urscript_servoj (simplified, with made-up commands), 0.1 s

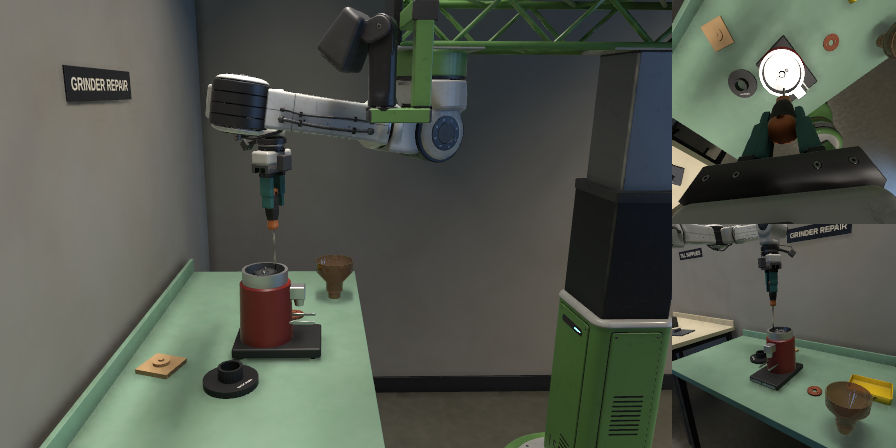R joints -27 98 89 116 -98 -88 122, 653 -196 385, 0 0 -100, -52 -85 0, 31. Torso joints 506. Base. Camera 541 1062 640, -3 -97 -24, -100 3 0
servoj([-0.4698, 1.7127, 1.5526, 2.0247, -1.7071, -1.5279, 2.1344])
rq_move(170)
set_torso([0.506])
set_base([0.000, 0.000, 0.0000])

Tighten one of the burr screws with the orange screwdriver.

servoj([-0.4705, 1.7208, 1.5582, 2.0243, -1.7124, -1.5195, 2.0448])
rq_move(178)
